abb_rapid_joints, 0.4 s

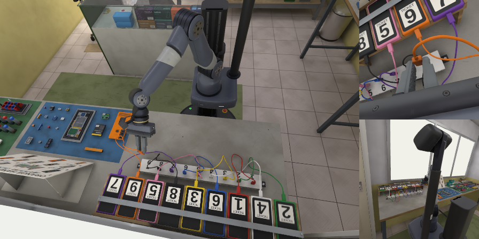R joints 33 32 79 33 41 -43, 594 -257 166, 63 1 -78, -14 -98 -12, 15. Torso joints 463. Base. Camera 890 9 908, -52 -14 -84, -14 99 -8
MoveAbsJ [33.4,31.7,78.7,32.9,40.7,-42.7], vmax, fine, tool0;
g_MoveTo 14.6;
Set_torso [463.3];
Set_base [0.0,0.0,0.0];

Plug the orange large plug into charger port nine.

MoveAbsJ [32.8,37.8,83.5,50.3,28.7,-69.2], vmax, fine, tool0;
g_MoveTo 0.0;
Set_base [0.1,0.0,0.0];
